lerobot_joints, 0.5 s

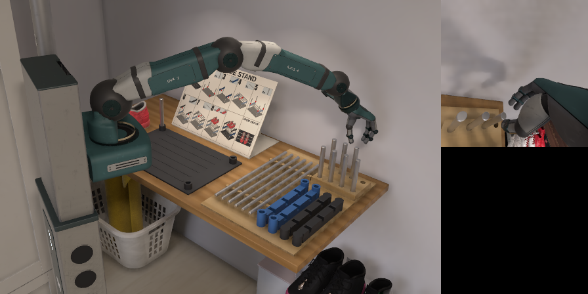R joints 17 64 49 30 0, 808 -207 180, 0 0 -100, 96 -28 0, 31, tips 15 24 124, 24 70 125, 6 70 125. Torso joints 698. Base. Camera -290 -1240 929, 43 76 -48, 88 -48 2
{"j1.pos": 16.5, "j2.pos": 64.4, "j3.pos": 48.8, "j4.pos": 30.0, "j5.pos": -0.2, "grip.pos": 32, "thumb_x.pos": 15.4, "thumb_y.pos": 23.7, "thumb_z.pos": 124.1, "index_x.pos": 23.8, "index_y.pos": 69.7, "index_z.pos": 125.5, "middle_x.pos": 6.4, "middle_y.pos": 69.9, "middle_z.pos": 124.8, "t1.pos": 697.9, "forward.pos": 0.0, "left.pos": 0.0, "turn_left.pos": 0.0}

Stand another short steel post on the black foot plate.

{"j1.pos": 16.6, "j2.pos": 65.2, "j3.pos": 49.1, "j4.pos": 28.6, "j5.pos": -0.3, "grip.pos": 33, "thumb_x.pos": 15.5, "thumb_y.pos": 23.8, "thumb_z.pos": 124.1, "index_x.pos": 23.9, "index_y.pos": 70.5, "index_z.pos": 124.7, "middle_x.pos": 6.4, "middle_y.pos": 70.2, "middle_z.pos": 124.7, "t1.pos": 697.8, "forward.pos": 0.2, "left.pos": 0.0, "turn_left.pos": 0.0}
